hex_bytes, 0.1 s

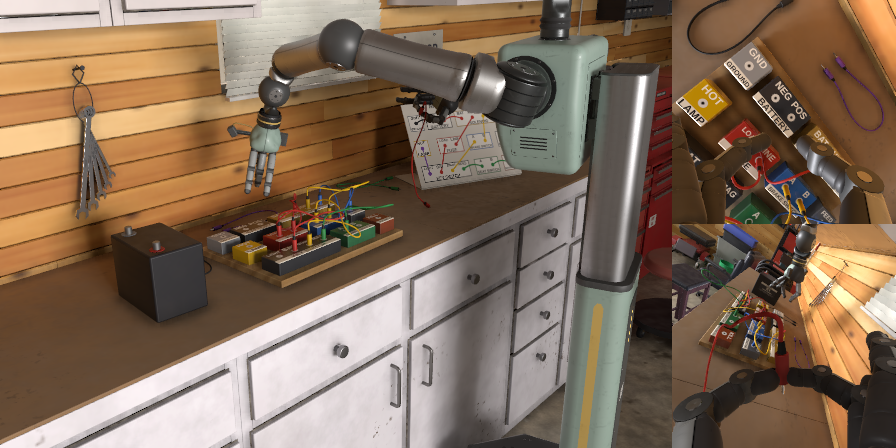R 243 364 2014, -78 22 -59, -59 -59 55, 5, tips 0 -13 128, 23 83 143, 0 10 130, -23 84 143. L -210 461 1672, -24 96 14, -5 -16 99, 24, tips 0 22 145, 23 -98 133, 0 -20 147, -23 -102 129. Base. Camera 658, -1 33 94, 100 2 0

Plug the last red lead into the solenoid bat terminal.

7C679285D8AE8327D8FFF8008008008008008008008008008008008007AD8257CB7E380E819CF1800800800800800800800800800800800800800800800
